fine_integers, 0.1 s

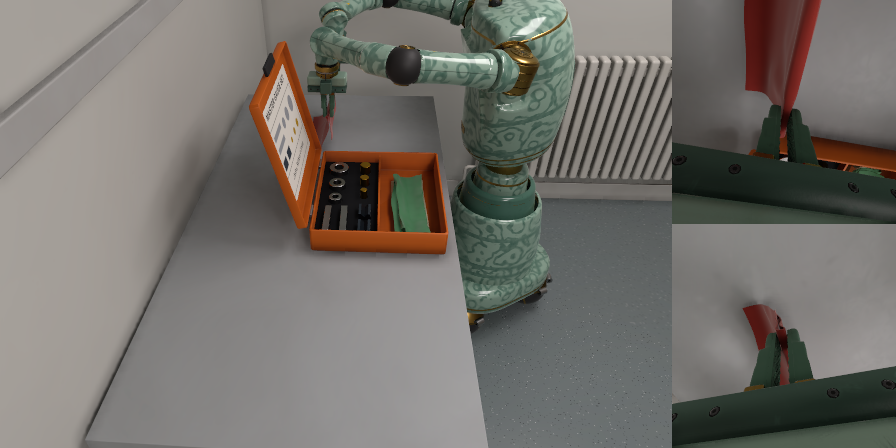R 583 -92 136, 1 0 -100, -100 7 -1, 10. L 595 123 135, 1 0 -100, -100 7 -1, 9. Base. Camera 517 1569 861, 4 -78 -62, -100 -3 -2
58343,-9205,13596,-21321,22907,-87,984,59507,12316,13463,-21324,22971,-6,911,0,0,0

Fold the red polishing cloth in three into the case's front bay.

56775,-9314,15267,-21534,22748,-10,95,57627,12276,15156,-21532,22823,66,16,1,3,0
